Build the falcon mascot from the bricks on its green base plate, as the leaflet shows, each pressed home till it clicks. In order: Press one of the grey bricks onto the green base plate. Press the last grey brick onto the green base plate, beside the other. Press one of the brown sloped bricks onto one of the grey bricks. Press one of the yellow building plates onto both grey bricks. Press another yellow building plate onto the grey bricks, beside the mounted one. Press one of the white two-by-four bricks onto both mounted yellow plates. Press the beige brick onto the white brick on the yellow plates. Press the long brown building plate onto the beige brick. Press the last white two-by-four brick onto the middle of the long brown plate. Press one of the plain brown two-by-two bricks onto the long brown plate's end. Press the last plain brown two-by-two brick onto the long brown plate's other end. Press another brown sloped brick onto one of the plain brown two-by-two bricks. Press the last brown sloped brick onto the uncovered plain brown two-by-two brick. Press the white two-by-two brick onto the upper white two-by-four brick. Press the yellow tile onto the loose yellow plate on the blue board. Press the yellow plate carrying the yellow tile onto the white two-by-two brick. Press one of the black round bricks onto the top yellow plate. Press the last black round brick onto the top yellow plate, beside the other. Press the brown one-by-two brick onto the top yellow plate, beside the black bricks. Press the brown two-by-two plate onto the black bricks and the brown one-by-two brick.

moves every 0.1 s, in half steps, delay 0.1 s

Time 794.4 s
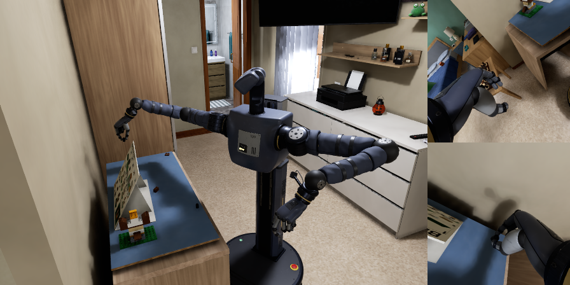C523 R360654651500600500403500476004t515532624i516556626m507544564r490541557l479541552e452636686 L561682471500600500593500537042t515482625i524425625m506424625r490460566l478461560e658621505

R536404394
R540416385r500502499
R542430377
R545442372502502500500
R546454367502506500500
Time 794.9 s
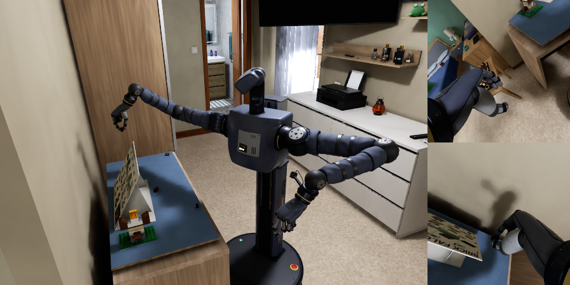C523 R370630623500600500403500476004t515532624i516556626m507545562r490543556l478541551e440628675 L561682471500600500593500537042t515482625i524425625m506424625r490460566l478461560e658621505

R545466365500512500500
R547476365500518498500e455456418
R549484364500524498500
R549492364500528500500
R549506363500528500500
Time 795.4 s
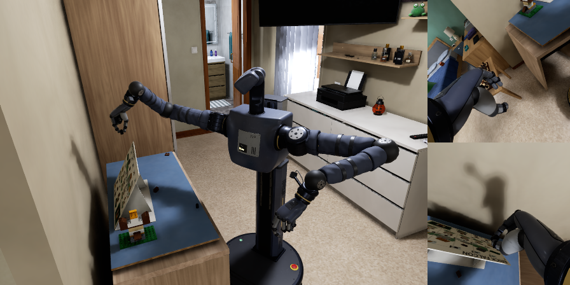C523 R383621587500600500401500490004t515532624i516556626m507545562r490543556l478541551e427617654 L561682471500600500593500537042t515482625i524425625m506424625r490460566l478461560e658621505

R547514363500530500500e479456382
R547522365500532498500e494440382
R546532369498534500500e509432385
R545544374498534500500e521434382
R543558380500534500500e530444379
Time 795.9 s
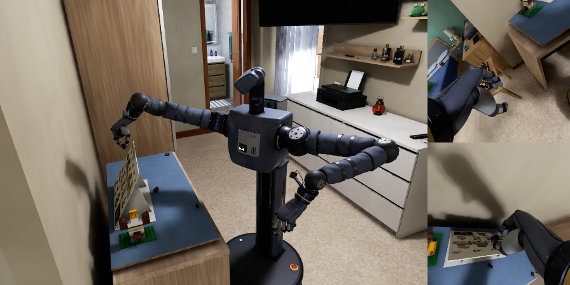C523 R396626550500600500402500519004t515532624i516556626m507545562r490543556l478541551e423603622 L561682471500600500593500537042t515482625i524425625m506424625r490460566l478461560e658621505

R540574387500534500500e538456378
R536592401498532500500e540478385
R529608417498530500500e532514393
R521620435498528500500e521544408
R516626455498524500500
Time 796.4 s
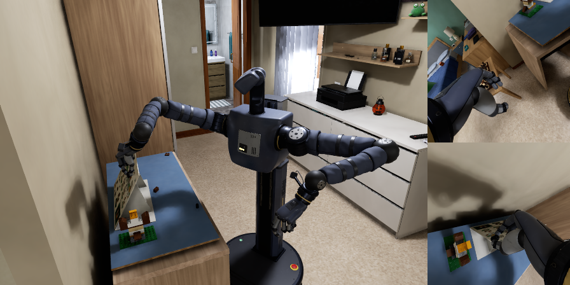C523 R406648521500600501412500548004t515532624i516556626m507545562r490543556l478541551e432596590 L561682471500600500593500537042t515482625i524425625m506424625r490460566l478461560e658621505

R510620473498520500500
R505604486500514500500
R503582495500510500500
R502562500
R500540500
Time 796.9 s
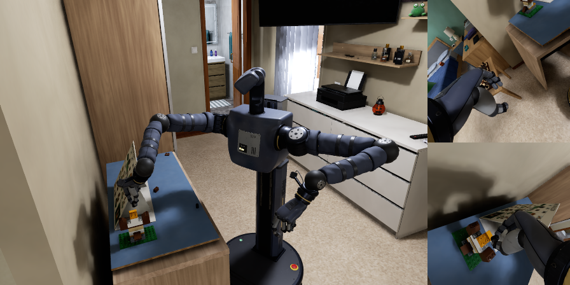C523 R409678514500600501421500562004t515532624i516556626m507545562r490543556l478541551e434611576 L561682471500600500593500537042t515482625i524425625m506424625r490460566l478461560e658621505

R500518500t503518494i503483493
R500502500
hold
hold
hold
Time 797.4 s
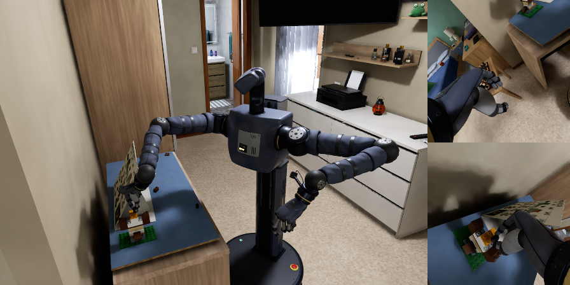C523 R409683514500600500422500562004t515532624i516556626m507545562r490543556l478541551e433614576 L561682471500600500593500537042t515482625i524425625m506424625r490460566l478461560e658621505

R498504500
R498506500498500500500e500498500
R498508500e501496498
hold
R499502502
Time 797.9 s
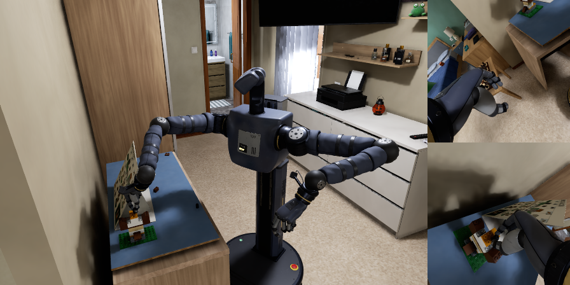C523 R408684514500600499422500562004t515532624i516556626m507545562r490543556l478541551e433614576 L561682471500600500593500537042t515482625i524425625m506424625r490460566l478461560e658621505

R499502502
R499504502
R500506502
R500508500
R500514500
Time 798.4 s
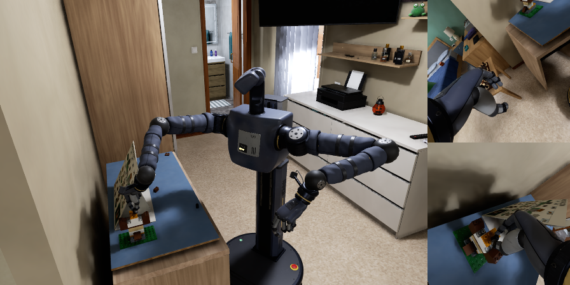C523 R408685514500600499422500562004t515532624i516556626m507545562r490543556l478541551e433614576 L561682471500600500593500537042t515482625i524425625m506424625r490460566l478461560e658621505

R500518500
R500522502
R500518500
hold
R500514500
R500510500
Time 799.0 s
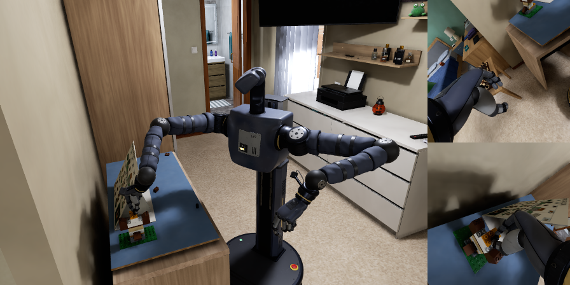C523 R408686514499600499422500562004t515531624i516556625m507545562r490543556l478541551e433615576 L562682471500600500593500537042t515482625i524425625m506424625r490460566l478461560e658621505

R500506500
hold
hold
R500498500
R500494500
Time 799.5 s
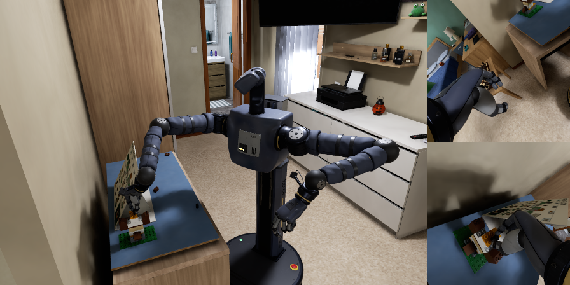C523 R408686514500600499422500562004t515532624i516556626m507545562r490543556l478541551e433615576 L561682471500600500593500537042t515482625i524425625m506424625r490460566l478461560e658621505

R500488500
R500484500
hold
R500494500
hold
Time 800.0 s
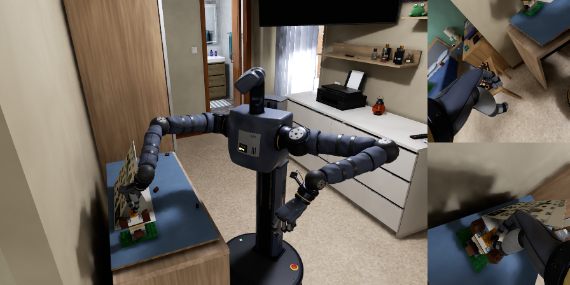C523 R408684514500600499422500562004t515531624i516556626m507545562r490543556l478541551e433614576 L561682471500600500593500537042t515482625i524425625m506424625r490460566l478461560e658621505

R500498500
hold
hold
hold
R500508500t502516496i502486495
